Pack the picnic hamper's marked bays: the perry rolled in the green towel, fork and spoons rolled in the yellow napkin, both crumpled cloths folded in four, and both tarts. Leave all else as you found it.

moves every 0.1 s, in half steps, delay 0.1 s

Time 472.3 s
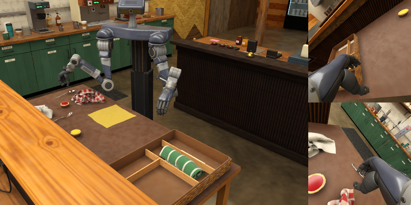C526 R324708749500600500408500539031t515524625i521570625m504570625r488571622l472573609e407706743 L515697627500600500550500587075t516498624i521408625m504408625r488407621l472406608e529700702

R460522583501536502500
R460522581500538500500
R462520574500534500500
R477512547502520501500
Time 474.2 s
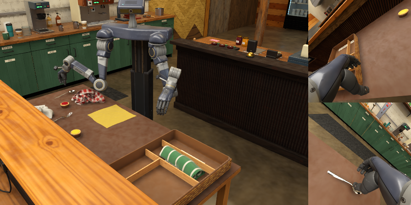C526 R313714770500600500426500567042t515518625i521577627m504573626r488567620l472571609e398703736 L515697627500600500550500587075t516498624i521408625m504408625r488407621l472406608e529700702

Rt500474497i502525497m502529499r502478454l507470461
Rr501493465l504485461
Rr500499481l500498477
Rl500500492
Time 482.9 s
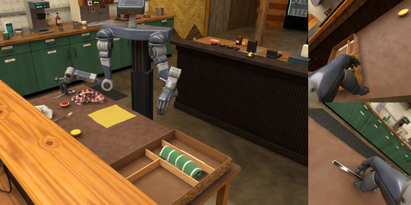C526 R314736769500600500431500572024t515527625i524567626m506567625r490541562l478539558e408707750 L515697627500600500550500587075t516498624i521408625m504408625r488407621l472406608e529700702

Rr500500502
Rr500500502
Rr500500502l501500500
hold
Rr500499501
Rr500499501
hold
R501498502
R501496504
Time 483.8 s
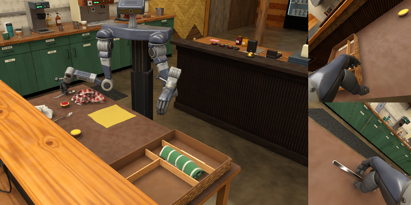C526 R314736769500600500431500572026t515526625i524567626m506567625r490540566l479539560e408707750 L515697627500600500550500587075t516498624i521408625m504408625r488407621l472406608e529700702

R501494504
R503494503
R503496503
hold
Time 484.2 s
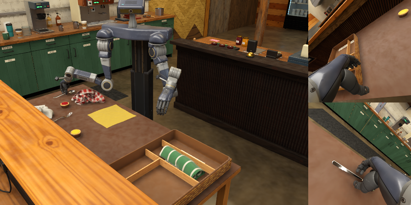C526 R315735770500600500431500572026t515526625i524567626m506567625r490540566l479539560e408707751 L515697627500600500550500587075t516498624i521408625m504408625r488407621l472406608e529700702

hold
hold
R504498505500502500500
R507498508
R507498510500502500500
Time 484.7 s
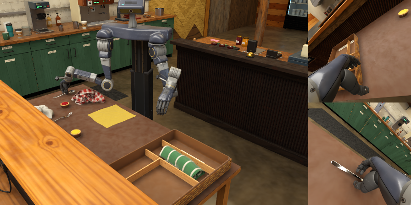C526 R315735770500600500432499573026t515526625i524567626m506567625r490540566l479539560e409708752 L515697627500600500550500587075t516498624i521408625m504408625r488407621l472406608e529700702

R507498508
R504498505
hold
hold
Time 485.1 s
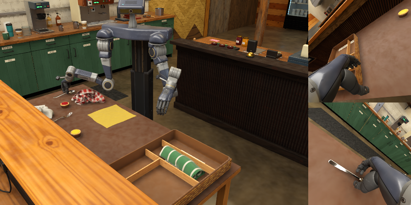C526 R316734771500600500432499573026t515526625i524567626m506567625r490540566l479539560e409708753 L515697627500600500550500587075t516498624i521408625m504408625r488407621l472406608e529700702

Rt500505500i500494500m500496500
Rt500506500i500493500m500495500
Ri500493500m500495500
Rt500505500i499493500m500495500
Rt500505500i499493500m500495500
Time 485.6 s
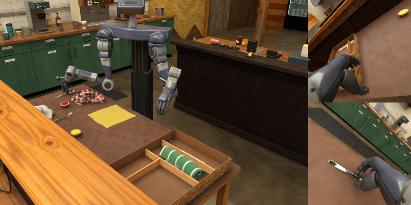C526 R316734771500600500432499573015t515531625i524561626m506563625r490540566l479539560e409708753 L515697627500600500550500587075t516498624i521408625m504408625r488407621l472406608e529700702

Rt500505500i500493499m500495500
Rt500505500i500494499m500494500
Rt500505500m500494500
Rt500500499i500499500m500494500
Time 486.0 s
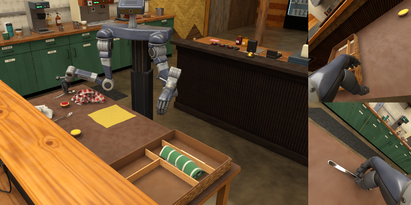C526 R316734771500600500432499573003t515536625i524553626m507555626r490540566l479539560e409708753 L515697627500600500550500587075t516498624i521408625m504408625r488407621l472406608e529700702

Rt500505498i499497499m500499499
Rt501510497i499495498m499498498r500500497l500500498
Rt501513496i498494498m499497497
Rt500508497i499496498m500498498r500500497l501500497
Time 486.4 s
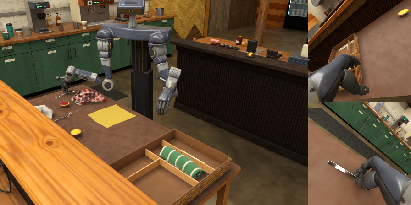C526 R316734771500600500432499573001t515537624i524552626m506554625r490540565l479539559e409708753 L515697627500600500550500587075t516498624i521408625m504408625r488407621l472406608e529700702

Rt500507498r500500497
Rr500500497l501500498
Ri499497499l500500498
hold
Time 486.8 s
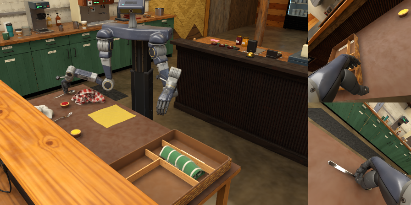C526 R316734771499600500432499573000t515540624i524551625m507553624r490540561l479539556e409708753 L515697627500600500550500587075t516498624i521408625m504408625r488407621l472406608e529700702

Rr500501499l500501499
R499496504
R501488504
R501482502500502500500t501505498m499498500r500501499l500501499
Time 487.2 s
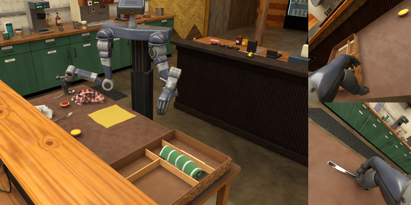C526 R316733771500600500432500573000t515542624i523551625m507553624r490541560l479540554e409708752 L515697627500600500550500587075t516498624i521408625m504408625r488407621l472406608e529700702

R502478499t501506498i499496499r500501498
R504476499t501507498m500498499l500501498
R502478501m500498499r499501498
R501486502i499495498m500498499l500501498e494496479
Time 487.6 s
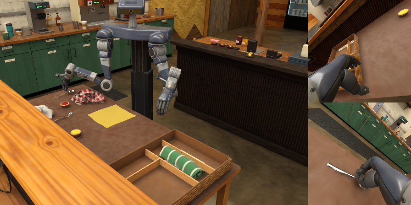C526 R316728771499600500433499574000t515543623i523551625m506552624r490542558l478541553e408707749 L515697627500600500550500587075t516498624i521408625m504408625r488407621l472406608e529700702

Rr500501498
Rt501503499i499497499m500499500r500501498l500500498
Rt500501500i500498500m500500501r500501500l501499500
R500502500r500500502l500499501
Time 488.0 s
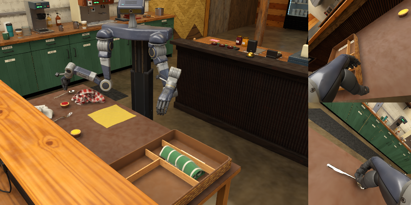C526 R316727771500600500433499574000t515542624i523551625m506552624r490543556l478542551e407707746 L515697627500600500550500587075t516498624i521408625m504408625r488407621l472406608e529700702

R494506495505500496500t500498500i500502500m500503500r500498502l500500503
R487510491510500493500t500491500i501510500m500510500r500497504l500499503
R484510490512500492500t500486501i501516501m500514501r500498505l500499504
R483510491513500494500t500488501i500514500m500511501
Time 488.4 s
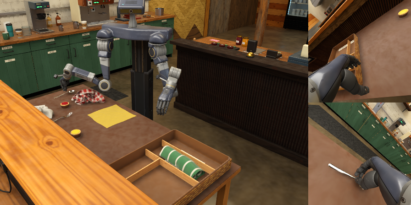C526 R315729770503600505433498574005t515537624i524556626m506558625r490540560l478541554e405706743 L515697627500600500550500587075t516498624i521408625m504408625r488407621l472406608e529700702

R483510491513500494500t500493500
R487512491511500495500r500500502l501500502
R493514496r500500502
R498514501502500499500r500500502
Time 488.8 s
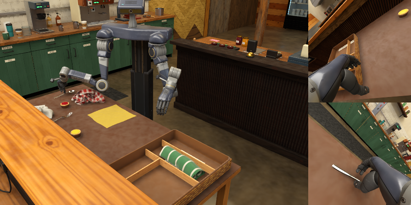C526 R312732768508599514433495574024t515527624i524567626m506567626r490540563l478540557e401704738 L515697627500600500550500587075t516498624i521408625m504408625r488407621l472406608e529700702

R501516502r500500502l500500501
R501516502
R501512502l500499501
R501508502
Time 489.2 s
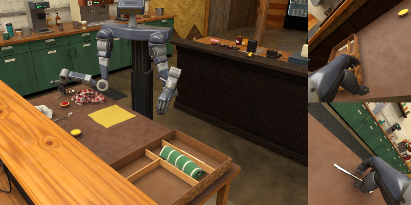C526 R312735768508599515433494574025t515527624i524567626m506567626r490540566l478540558e402704739 L515697627500600500550500587075t516498624i521408625m504408625r488407621l472406608e529700702

R501508502
R501506502l501500501
hold
hold
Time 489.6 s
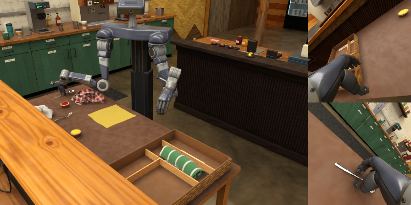C526 R312736768508599515433494574025t515527624i524567626m506567626r490540566l479539560e402705739 L515697627500600500550500587075t516498624i521408625m504408625r488407621l472406608e529700702

R501500502t500504500i500495500m500495500
Rt500505500i500494500m500494500
Ri500494500m500494500
Rt500504500i500494500m500494500
Rt500504500i500494500m500494500
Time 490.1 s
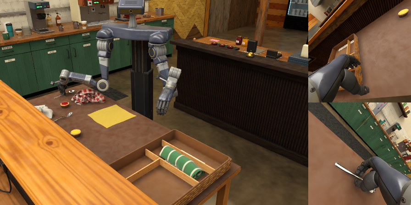C526 R312737768508599515433494574014t515532624i524561626m506560626r490540566l479539560e402705739 L515697627500600500550500587075t516498624i521408625m504408625r488407621l472406608e529700702

Rt500504500i500494499m500494499
Rt500504500i500493499m500494499
Rm500495500
Rt500504498i499499499m500499499l500500499
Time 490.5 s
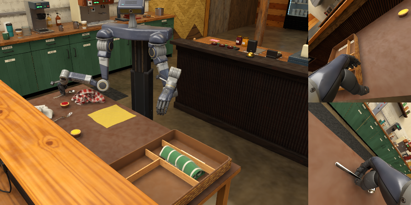C526 R312736768508599515433494574004t515534625i525554626m506553626r490540566l479539560e402705739 L515697627500600500550500587075t516498624i521408625m504408625r488407621l472406608e529700702

Rt501508497i499499499m500499498r500500497l500500497
Ri499499499
Ri499496499m500497499r500500497l501500497
Rr500500497
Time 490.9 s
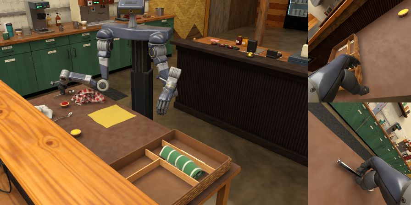C526 R312737768508599515433494574000t516540623i524553625m506553624r490540563l479539557e402705739 L515697627500600500550500587075t516498624i521408625m504408625r488407621l472406608e529700702

Rr500500497l500500498
Rt500503500r500500497l500500498
Rr500501498l500501498
R501492502r500501498l500501498
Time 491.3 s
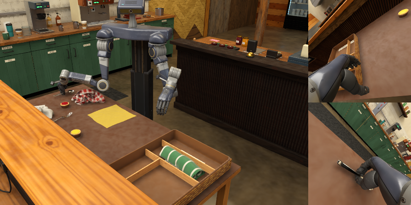C526 R312737768508599515433494574000t516541623i523552625m506551624r490540560l479540554e402705739 L515697627500600500550500587075t516498624i521408625m504408625r488407621l472406608e529700702

R501484502m500498499
R500482500m500498500r500501499l500501499
R500482500t500499500i500499500m500499500r499502500
R501482502t499500500r499501501l500500501
